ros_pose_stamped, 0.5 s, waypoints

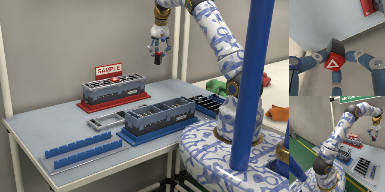R 678 -157 184, 23 -11 -97, 84 53 14, 33, tips 0 -26 146, 22 12 146, -20 11 147. Base. Camera -511 832 563, 74 -57 -37, -60 -80 2
pose: {position: {x: 0.6777, y: -0.1575, z: 0.1841}, orientation: {x: 0.486, y: 0.865, z: 0.010, w: 0.127}}
gripper: {position: 0.0333}
thumb: {thumb_x: 0.0000, thumb_y: -0.0257, thumb_z: 0.1462}
index: {index_x: 0.0215, index_y: 0.0125, index_z: 0.1465}
middle: {middle_x: -0.0204, middle_y: 0.0115, middle_z: 0.1465}
base: {forward: 0.0000, left: 0.0000, turn_left: 0.000}

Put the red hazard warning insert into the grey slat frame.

pose: {position: {x: 0.5231, y: -0.0385, z: 0.1962}, orientation: {x: 0.595, y: 0.794, z: -0.006, w: 0.126}}
gripper: {position: 0.0184}
thumb: {thumb_x: 0.0000, thumb_y: -0.0218, thumb_z: 0.1448}
index: {index_x: 0.0144, index_y: 0.0088, index_z: 0.1433}
middle: {middle_x: -0.0134, middle_y: 0.0076, middle_z: 0.1437}
